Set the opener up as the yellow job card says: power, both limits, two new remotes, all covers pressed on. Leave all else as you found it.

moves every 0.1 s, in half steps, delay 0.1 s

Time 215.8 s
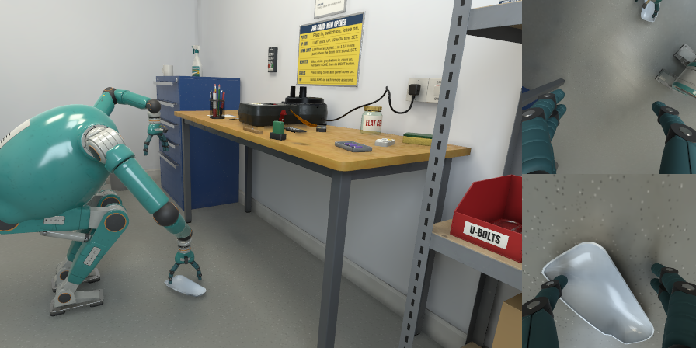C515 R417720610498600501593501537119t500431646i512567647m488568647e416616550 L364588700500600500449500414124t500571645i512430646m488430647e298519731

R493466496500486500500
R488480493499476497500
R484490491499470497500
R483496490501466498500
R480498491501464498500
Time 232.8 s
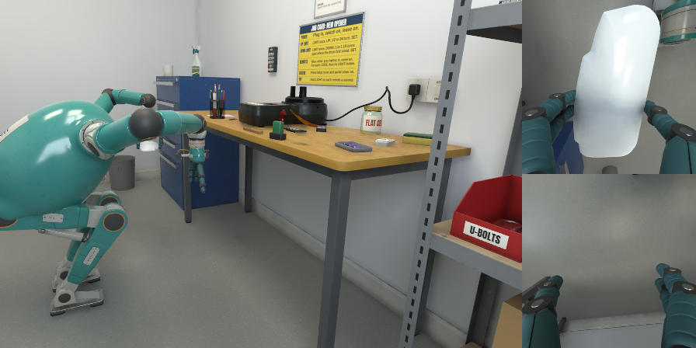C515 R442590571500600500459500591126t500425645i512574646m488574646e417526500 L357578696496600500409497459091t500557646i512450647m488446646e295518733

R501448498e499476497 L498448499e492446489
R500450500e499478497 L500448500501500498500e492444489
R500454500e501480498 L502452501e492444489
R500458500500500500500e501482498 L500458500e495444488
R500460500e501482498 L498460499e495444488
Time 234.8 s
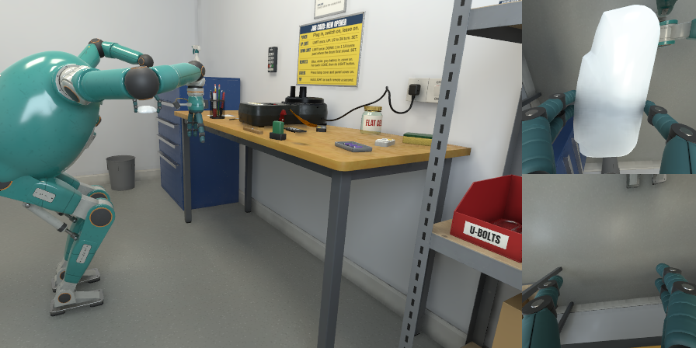C515 R442544571501600501459500591126t500425645i512574646m488574646e416498501 L357532696497600500409497459091t500557646i512450647m488446646e290458720

R502462501e498468503 L502462501e499452490
R502464501e498468503 L500464500e499452490
R500462500e498466503 L500460500e499452490
R498458499e498464503 L500458500e500450488
R500458500499500502500e498466503 L500458500i500509500m500511501e500452488
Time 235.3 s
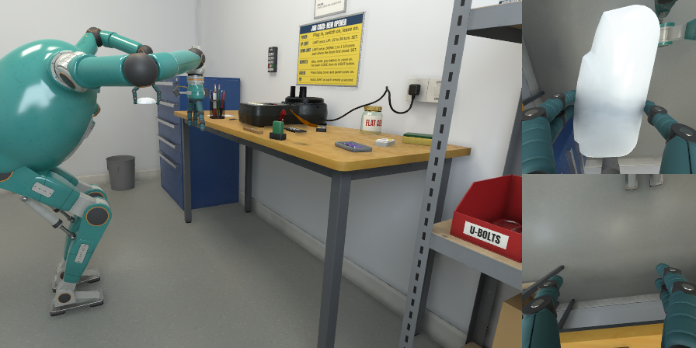C515 R442533571501600501459500591126t500425645i512574646m488574646e416488502 L357521696497600500409497459091t500557646i512450647m488446646e290443716

R502462501e498466503 L500460500e499454490
R500464500e497466501 L500462500e500454491
R500460500e497464501 L500460500e501452489
R500456500e497462501 L500456500e500450488
R500458500e497464501 L500458500e499452490
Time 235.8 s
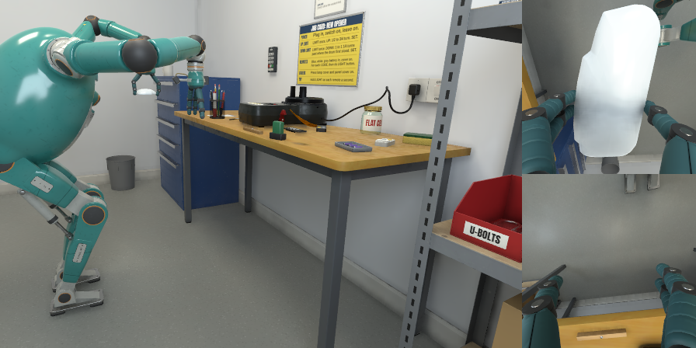C515 R442522571501600501459500591126t500425645i512574646m488574646e415478502 L357509696497600500409497459091t500557646i512450647m488446647e290429713

R500458500e497462501 L502458501e500450488
R500460500e497462501 L500460500e500450488
R500458500e497462501 L500458500e500452488
R500460500e497464501 L500458500e500452488
R500466500e496466503 L500464500e502452488
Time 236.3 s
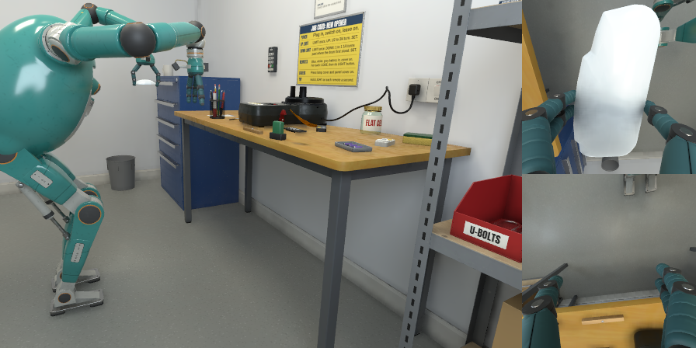C515 R442510571501600501459500591126t500425645i512574646m488574646e414468503 L357498696497600500409497459091t500557646i512450647m488446647e290416710

R500474500e496468500 L500472500e507452488
R500482500e496474500 L500482500e508460490
R500488500e497484501 L500490500e506476494
R500496500
R500500500
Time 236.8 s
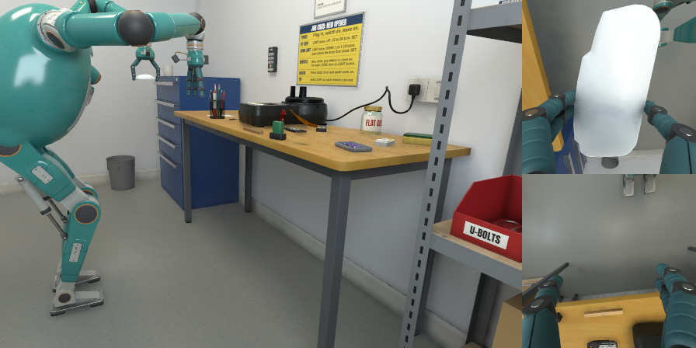C515 R442506571501600500459500591126t500425645i512574646m488574646e414462503 L357494696496600500409497459091t500557646i512450647m488446647e291408708

L500496500500500500500
R500496500500500500500
hold
hold
E500487
E500462
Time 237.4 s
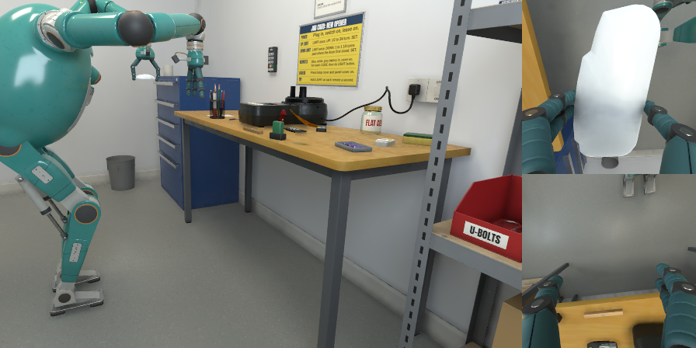C515 R442506571500600500459500591126t500425645i512574646m488574646e414462503 L357494696496600500409497459091t500557646i512450647m488446647e291408708

E500435
E500422
E500431
hold
hold
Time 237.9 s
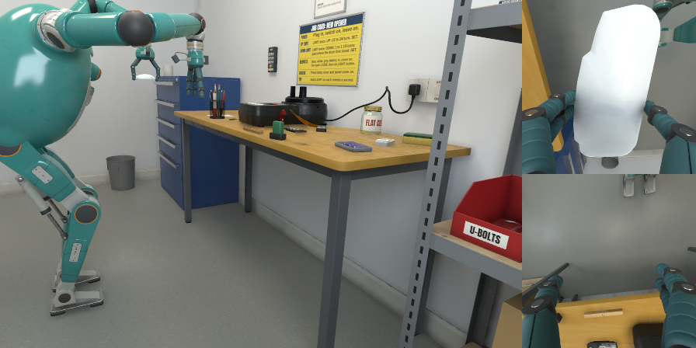C515 R442506571500600500459500591126t500425645i512574646m488574646e414462503 L357494696496600500409497459091t500557646i512450647m488446647e291408708

hold
hold
hold
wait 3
B502497500
B505492500
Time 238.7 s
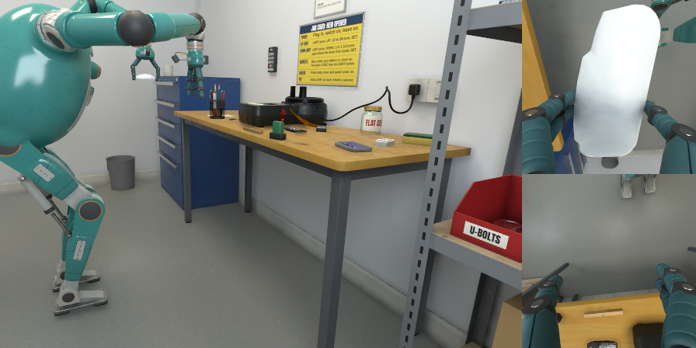C515 R442506571500600500459500591126t500425645i512574646m488574646e414462503 L357494696497600500409497459091t500557646i512450647m488446647e291408708

B507488500
L504500497 B510484500
B512480501
B514476501
B516473501
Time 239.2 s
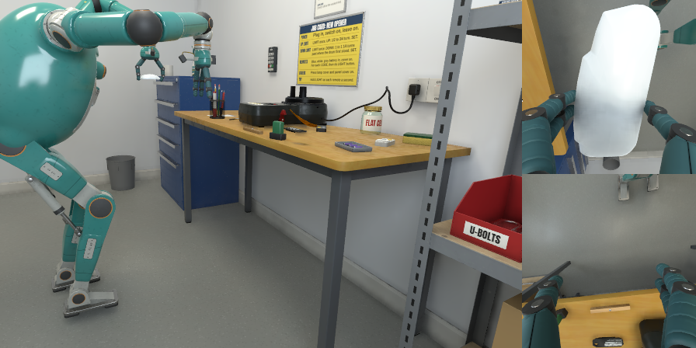C515 R452506566500600500459500591126t500425645i512574646m488574646e424462498 L367494690497600500409497459091t500557646i512450647m488446647e301408702

B518470500
B520468501
B521466501
B521464501
B522463501
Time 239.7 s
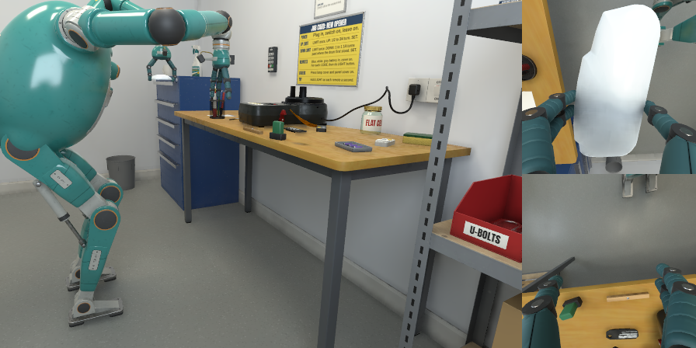C515 R468506557500600500458500591126t500425645i512574646m488574646e438462490 L383494681497600500409497458091t500557646i512450647m488446647e315408694

L501498498 B522463501
B523463500
B523463500
B522463501
B520465501
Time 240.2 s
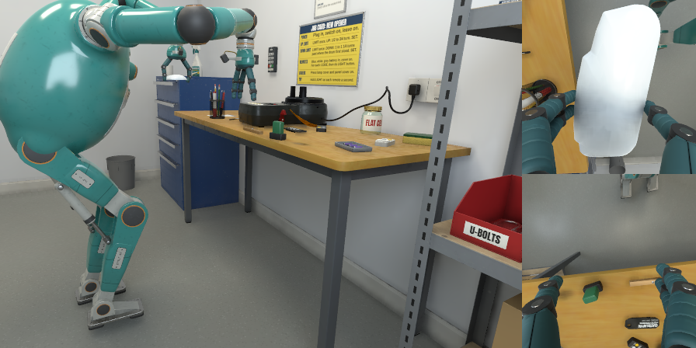C515 R491506545500600500458500591126t500425645i512574646m488574646e463462476 L406494668496600500409497458091t500557646i512450647m488446647e339408680

B519468501
B518470501
B517473501
B515476500
B512479500
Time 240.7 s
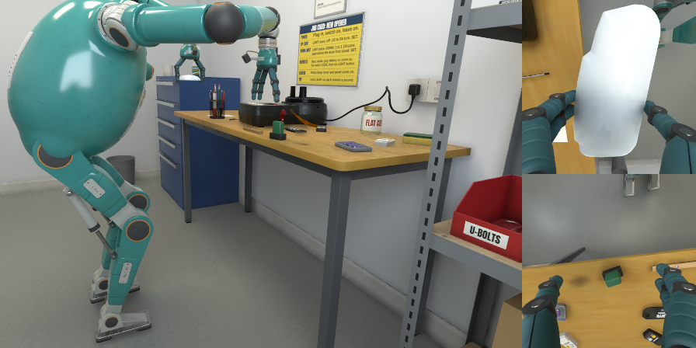C515 R508506536500600500458500591126t500425645i512574646m488574646e480462467 L422494659496600500409497458091t500557646i512450647m488446647e355408671

B510484500
B508488501
B505492501
B502496500
R498498499 B504497500
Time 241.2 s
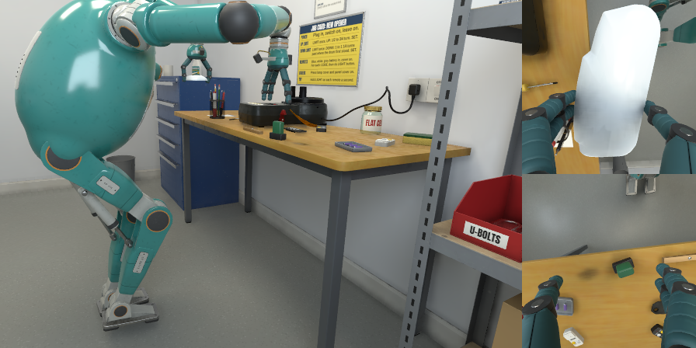C515 R514506533500600500458500591126t500425645i512574646m488574646e486462464 L428494656496600500409497458091t500557646i512450647m488446647e361408668

B511495500
B522490500
B533485500
B541481500
B548477500
